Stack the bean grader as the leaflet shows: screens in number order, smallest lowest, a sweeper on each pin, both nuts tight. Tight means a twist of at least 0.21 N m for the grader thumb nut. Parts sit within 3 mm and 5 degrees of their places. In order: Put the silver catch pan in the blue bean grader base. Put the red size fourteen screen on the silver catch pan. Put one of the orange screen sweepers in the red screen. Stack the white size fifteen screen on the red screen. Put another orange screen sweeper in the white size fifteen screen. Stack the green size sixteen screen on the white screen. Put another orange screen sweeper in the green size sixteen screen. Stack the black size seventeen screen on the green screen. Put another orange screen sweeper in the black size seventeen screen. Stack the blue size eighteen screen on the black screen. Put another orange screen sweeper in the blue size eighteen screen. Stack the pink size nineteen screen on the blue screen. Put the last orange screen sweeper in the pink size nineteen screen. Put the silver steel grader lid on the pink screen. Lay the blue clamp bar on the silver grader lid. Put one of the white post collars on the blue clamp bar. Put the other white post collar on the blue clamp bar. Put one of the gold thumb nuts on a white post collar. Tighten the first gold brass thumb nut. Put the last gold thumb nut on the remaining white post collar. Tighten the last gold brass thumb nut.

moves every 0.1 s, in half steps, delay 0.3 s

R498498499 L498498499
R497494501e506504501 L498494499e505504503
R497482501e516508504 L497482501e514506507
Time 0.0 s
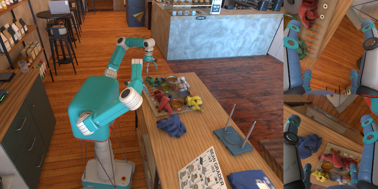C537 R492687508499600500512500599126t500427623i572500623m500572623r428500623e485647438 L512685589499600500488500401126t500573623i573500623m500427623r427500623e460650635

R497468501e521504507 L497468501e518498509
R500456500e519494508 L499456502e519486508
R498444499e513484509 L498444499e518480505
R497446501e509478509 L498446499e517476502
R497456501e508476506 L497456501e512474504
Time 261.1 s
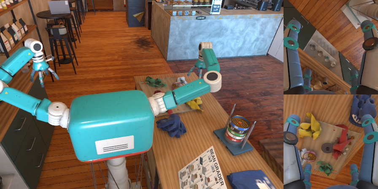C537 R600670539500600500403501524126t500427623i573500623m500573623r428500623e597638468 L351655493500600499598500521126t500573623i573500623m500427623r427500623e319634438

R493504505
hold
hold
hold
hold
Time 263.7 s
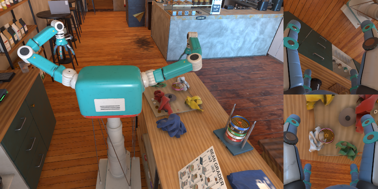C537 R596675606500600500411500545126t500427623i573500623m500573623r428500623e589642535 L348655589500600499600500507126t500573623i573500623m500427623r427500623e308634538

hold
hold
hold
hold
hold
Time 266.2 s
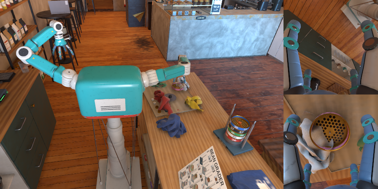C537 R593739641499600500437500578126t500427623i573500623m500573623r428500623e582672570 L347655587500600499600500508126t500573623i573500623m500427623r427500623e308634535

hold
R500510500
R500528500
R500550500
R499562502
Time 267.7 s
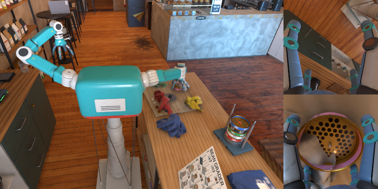C537 R593760642500600500437500578126t500427623i573500623m500573623r428500623e575684576 L347655586500600499600500508126t500573623i573500623m500427623r427500623e308634535

R501494498
hold
hold
hold
Rt500509500i491500500m500491500r509500500
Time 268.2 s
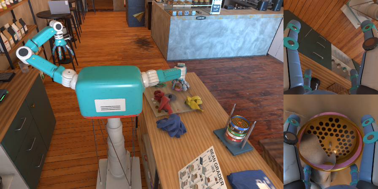C537 R593760642500600500437500578126t500427623i573500623m500573623r428500623e575684576 L347655586500600499600500508126t500573623i573500623m500427623r427500623e308634535

Rt500511502i491500502m500491502r508500502
Rt500516504i476500505m500476505r524500505
Rt500497499i497500499m500497499r504500499
Rt500507502i487500502m500488502r513500502
Rt500524502i464500500m500465500r536500500
Rt500540499i443500492m500444492r557500492
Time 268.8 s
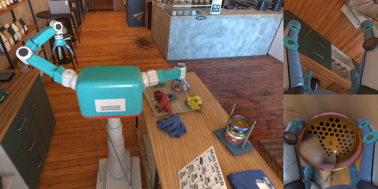C537 R593759642500600500437500578115t500436625i564500625m500564625r436500625e576684576 L347655586500600499600500508126t500573623i573500623m500427623r427500623e308634535

Rt500541497i441500490m500442490r559500490
R500488500m500442490
R500470500
R502446492t500539498
R502424479500498500500
R504418462500490500500
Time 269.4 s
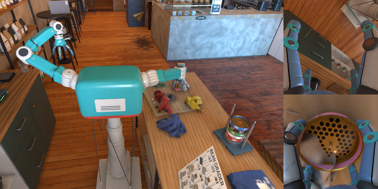C537 R593759642500600500437500578112t500437625i563500624m500563624r437500624e576683576 L347655586500600499600500508126t500573623i573500623m500427623r427500623e308634535

R506428442500480500500
R510436430500474500500
R511432429500472500500
R511426431499472502500
R514418439499470502500
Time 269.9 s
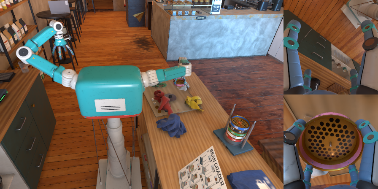C537 R594742635501600500431500573112t500437624i563500624m500563624r437500624e585671565 L347655586500600499600500508126t500573623i573500623m500427623r427500623e308634535

R519410451500470500500
R523408460500470500500
R524406467499470502500
R525404470499468502500
R527404474500470500500
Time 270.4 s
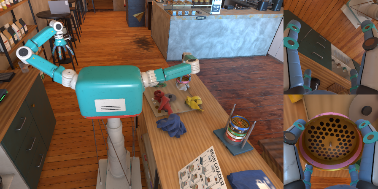C537 R597721618501600500414500551112t500437625i563500624m500563624r437500624e591654547 L347655586500600499600500508126t500573623i573500623m500427623r427500623e308634535

R530404473500474500500
R534406475500476500500
R535410478500476500500
R531424480500478500500
R521446486500484500500
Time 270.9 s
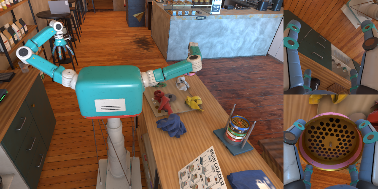C537 R605695610500600500403500525112t500437625i563500624m500563624r437500624e590645539 L347655586500600499600500508126t500573623i573500623m500427623r427500623e308634535

R512468490498492499500
R506486497
hold
hold
hold
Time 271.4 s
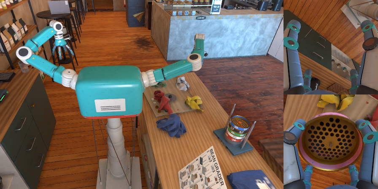C537 R612678605500600500400500508112t500437625i563500624m500563624r437500624e589644539 L347655586500600499600500508126t500573623i573500623m500427623r427500623e308634535

hold
hold
R498498499i442499490r559499490
Ri442499490r559499490
Ri442499490r558499490
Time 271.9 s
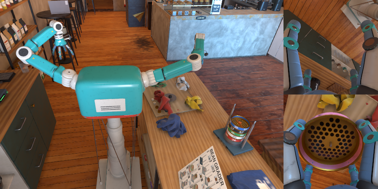C537 R612678605500600499400500508112t500437625i563500624m500563624r437500624e589644540 L347655586500600499600500508126t500573623i573500623m500427623r427500623e308634535

Ri442499490r558499490
Ri442499490r558499490
Ri442499490r558499490
Ri442499490r558499490 B494500501
Ri442498490r558498490 B484500503
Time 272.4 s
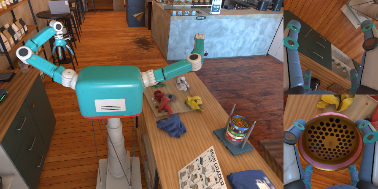C537 R612678605500600499400500508112t500437625i563500624m500563624r437500624e589644540 L347655586500600499600500508126t500573623i573500623m500427623r427500623e308634535

Ri442498490r558498490 B474500507
Ri442498490r558498490 B464500509
Ri442498490r559498490 B455500511
Ri442498490r559498490 B447500514
Ri442498490m500441490r558498490 B441500516
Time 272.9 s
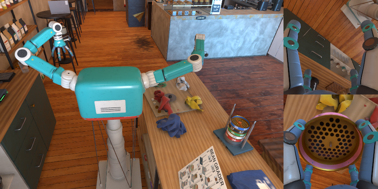C537 R611678601500600499400500507112t500437625i563500624m500563624r437500624e590644534 L347655580500600499600500509126t500573623i573500623m500427623r427500623e309634528

R501496494i442498490r558498490 B437500517
Ri442498490r559498490 B435501519
Ri442498490r559498490 B435501519
R499498502i442498490r558498490 B436501522
Ri442498490r558498490 L499498497 B440501522
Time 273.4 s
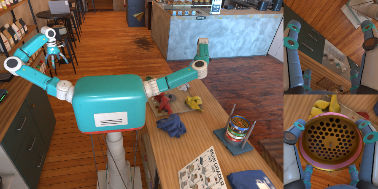C537 R611678577500600499400500503112t500437624i563500624m500563625r437500624e592644510 L348655545500600499599500513126t500573623i573500623m500427623r427500623e312634492

Ri442498490r559498490 B446501523
Ri442498490r559498490 B453501523
Rt500538498i441498490r559498490 B463501521
Ri441498490r559498490 B472500519
Ri441498490r559498490 B483500517
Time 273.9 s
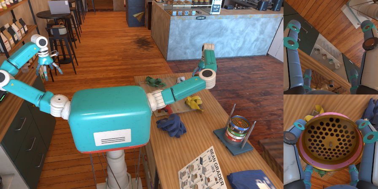C537 R613678550500600500400500500112t500437624i563500624m500563625r437500624e596644483 L351655508500600499599500517126t500573623i573500623m500427623r427500623e317634454

R500498504i442498490r559498490
Ri442498490r559498490
Ri442498490r559498490
Ri441498490r559498490 L502496496
Ri441498490r559498490
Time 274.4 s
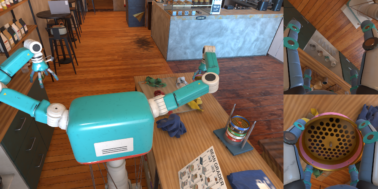C537 R611678543500600500400500496112t500437624i563500624m500563625r437500624e597644476 L351654491500600500598500521126t500573623i573500623m500427623r427500623e318634436

Ri441498490r559498490
Ri442498490r559498490
Ri442498490r559498490
Ri441498490r559498490
Ri441497490r559497490
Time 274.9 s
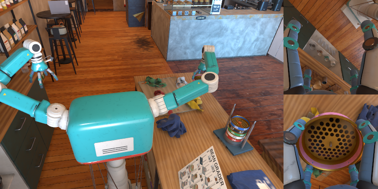C537 R611678544500600500400500495112t500437624i563500625m500563625r437500624e597644476 L351654491500600499598500521126t500573623i573500623m500427623r427500623e319634436

R504496493500498500500i441497490r559497490
R512500481500492500500i441497490r559497490
R523502460500484500500i441497490r559497490
R539504435500476500500i441497490r559497490
R549506420502470501500i441497490r559497490
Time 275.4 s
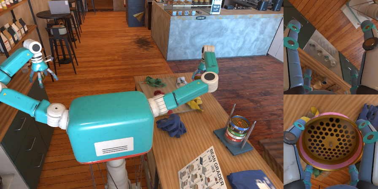C537 R611678544500600499400500495112t500437624i563500625m500563625r437500624e597644476 L351655491500600499598500521126t500573623i573500623m500427623r427500623e319634436

R553506413502466501500i441497490r559497490
R555506414500464500500i441497490r559497490
R555508414500464500500i441497490r559497490
R555508414500464500500i441497490m501441490r559497490e492486446
R556506412500464500500i441497490m501441490r559497490e495496450
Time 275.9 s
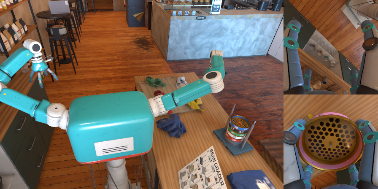C537 R621680527500600500404500471112t500437624i563500625m500563625r437500624e595633459 L351655491500600499598500521126t500573623i573500623m500427623r427500623e318634436

R556508412500464500500i441497490m501441490r559497490
R555508414500464500500i441497490m501441490r559497490
R554506415500464500500i441497490m501441490r559497490
R555506414500464500500i441497490m501441490r559497490
R554508415500464500500i441497490m501441490r559497490
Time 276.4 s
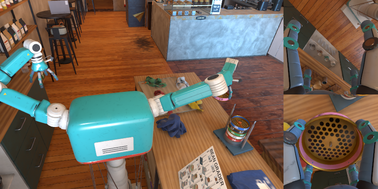C537 R637683502500600500420500441112t500437624i563500625m500563625r437500624e593629445 L351655491500600499598500521126t500573623i573500623m500427623r427500623e318634436

R549508420500464500500i441497490m501441490r559497490
R544510430500468500500i441497490m501441490r559497490e506520480
R536518444500478500500i441497490m501441490r559497490
R526530459500486500500i441497490m501441490r559497490
R513534480i441497490m501441490r559497490
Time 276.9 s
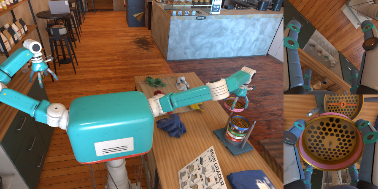C537 R651686479500600500444500417112t500437624i563500625m500563625r437500624e592631437 L351655491500600499598500521126t500573623i573500623m500427623r427500623e319634436

R504530493i441497490m501441490r559497490
R501516498i441496490m501441490r559496490
R500502500501500498500i441496490m501441490r559496490
Ri441496490m501441490r559496490
Ri441496490m501441490r559496490
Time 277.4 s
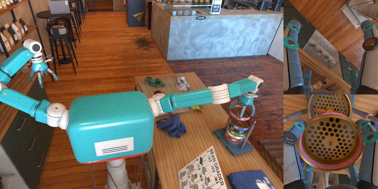C537 R657694470499600500454500411112t500437624i563500625m500563625r437500624e594635435 L351655491500600499598500521126t500573623i573500623m500427623r427500623e318634436

R504500502i441496490m501441490r559496490
R519508508i441496490m501441490r559496490
R535524516i441496490m501441490r559496490
R545550522i441496490m501441490r559496490
R543564521i441496490m501441490r559496490
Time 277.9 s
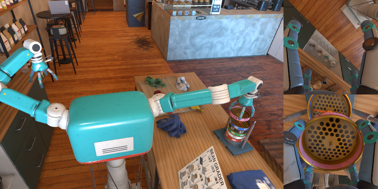C537 R657695470500600500454500411112t500437624i563500625m500563625r437500624e594635435 L351655491500600499598500521126t500573623i573500623m500427623r427500623e318634436

R527554512i441496490m501441490r559496490
R510538503i441496490m501441490r559496490
R499524497i441496489m501441490r559496489
R499514497500498500500i441496489m501441490r559496489
R501512498i441496489m501441490r559496489
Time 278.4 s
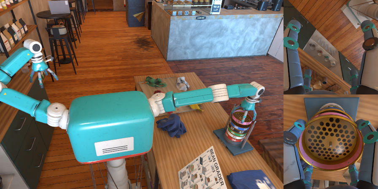C537 R667708474500600500454500411112t500437624i563500625m500563625r437500624e600644449 L351655491500600499598500521126t500573623i573500623m500427623r427500623e318634436

R500510500i441496490m501442490r559496490
Ri441496489m501442490r559496489
R500502500500500500500i441496489m501442490r559496489
R500502500i441496489m501442490r559496489
Ri441496489m501442490r559496489
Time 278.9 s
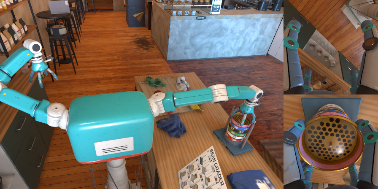C537 R667713474500600500455500411112t500437624i563500624m500563625r437500624e600646450 L350655491500600499598500521126t500573623i573500623m500427623r427500623e318634436

Ri441496489m501442490r559496489
R499498502i441496489m501442490r559496489
Ri441496489m501442490r559496489
R499498502i441496489m501442490r559496489
Ri441496489m501442490r559496489
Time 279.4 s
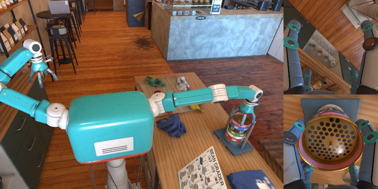C537 R667713474501600499455500411112t500437624i563500624m500563625r437500624e600646450 L350655491500600499598500521126t500573623i573500623m500427623r427500623e318634436

Ri441496489m501442490r559496489
Ri441496489m501442490r559496489
Rt500525501i460497499m501460499r540497499
Rt500506501i490499502m500491502r510499502
Rt500499500i501500500m500501500r499500500
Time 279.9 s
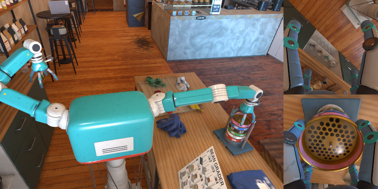C537 R667713474501600500455500411112t500437624i563500624m500563625r437500624e600646450 L351655491500600499598500521126t500573623i573500623m500427623r427500623e318634436

Rt500498500i502500500m500502500r498500500
Rt500497500i503500500m500503500r497500500
Rt500495500i504500501m500504501r495500501
Rt500493499i505500500m500505500r495500500
Rt500495499i504500499m500504499r496500499
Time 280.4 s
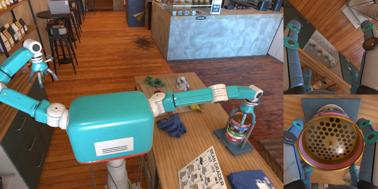C537 R667713474500600500455500411117t500434624i565500624m500565624r435500624e600646450 L351655491500600499598500521126t500573623i573500623m500427623r427500623e318634436

hold
Ri502500499
R500492500m500501499
R500474500
R499458497r499500500
